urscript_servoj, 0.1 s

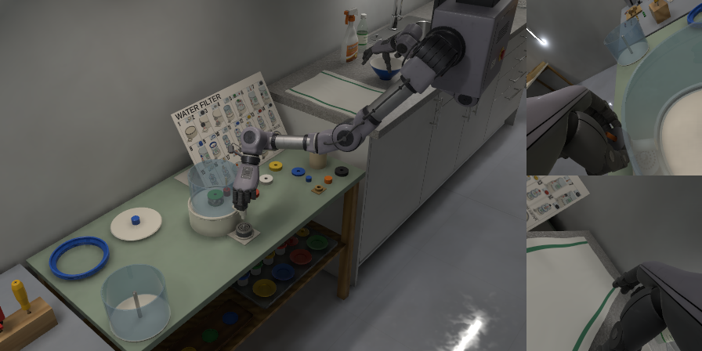R joints -5 15 133 0 -80 0, 444 -351 316, 19 -25 -95, 98 7 18, 96, tips 15 -12 123, 26 105 124, 5 106 125, -16 106 122, -40 102 103. L joints 31 18 48 -21 -86 100, 504 558 143, 0 0 -100, 30 -95 0, 29, tips 15 -24 124, 22 -69 125, 5 -68 125, -11 -41 65, -27 -38 58. Torso joints 561. Base. Camera -386 1679 1245, 48 -67 -57, -82 -56 -3
servoj([-0.0902, 0.2638, 2.3226, -0.0010, -1.3940, 0.0045]) # right
rq_move(0) # right
set_thumb([0.015, -0.012, 0.123]) # right
set_index([0.026, 0.105, 0.124]) # right
set_middle([0.005, 0.106, 0.125]) # right
set_ring([-0.016, 0.106, 0.122]) # right
set_little([-0.040, 0.102, 0.103]) # right
servoj([0.5415, 0.3201, 0.8377, -0.3698, -1.4978, 1.7386]) # left
rq_move(177) # left
set_thumb([0.015, -0.024, 0.124]) # left
set_index([0.022, -0.069, 0.125]) # left
set_middle([0.005, -0.068, 0.125]) # left
set_ring([-0.011, -0.041, 0.065]) # left
set_little([-0.027, -0.038, 0.058]) # left
set_torso([0.561])
set_base([0.000, 0.000, 0.0000])

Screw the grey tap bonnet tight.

servoj([-0.0904, 0.2633, 2.3224, -0.0018, -1.3932, 0.0040]) # right
servoj([0.3450, 0.3709, 1.1248, -0.2804, -1.3274, 1.3672]) # left
rq_move(220) # left
set_thumb([0.017, -0.046, 0.118]) # left
set_index([0.022, -0.059, 0.123]) # left
set_middle([0.005, -0.058, 0.121]) # left
set_ring([-0.011, -0.041, 0.062]) # left
set_little([-0.027, -0.038, 0.056]) # left
set_base([0.000, 0.000, 0.0001])
